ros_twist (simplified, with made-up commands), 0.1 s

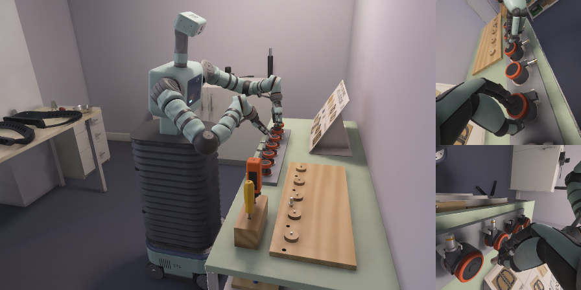R 460 -34 119, 71 -3 -71, -19 96 -23, 3, tips 12 33 105, 20 46 106, 5 51 106. L 483 144 101, -8 13 -99, -49 86 15, 31, tips 13 -17 104, 20 -61 105, 6 -61 106. Base. Camera 676 -1412 661, -29 87 -40, 96 29 -5

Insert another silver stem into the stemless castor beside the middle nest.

right_twist: {linear: {x: -0.121, y: 0.242, z: -0.001}, angular: {x: -0.32, y: -0.58, z: 0.27}}
right_gripper: {position: 0.000}
right_thumb: {thumb_x: 0.000, thumb_y: 0.000, thumb_z: 0.000}
right_index: {index_x: 0.000, index_y: 0.000, index_z: 0.000}
right_middle: {middle_x: 0.000, middle_y: 0.000, middle_z: 0.000}
left_twist: {linear: {x: 0.000, y: 0.000, z: 0.000}, angular: {x: 0.00, y: 0.00, z: 0.00}}
left_gripper: {position: 0.031}
left_thumb: {thumb_x: 0.000, thumb_y: 0.000, thumb_z: 0.000}
left_index: {index_x: 0.000, index_y: 0.000, index_z: 0.000}
left_middle: {middle_x: 0.000, middle_y: 0.000, middle_z: 0.000}
cmd_vel: {linear: {x: 0.000, y: 0.000}, angular: {z: 0.00}}
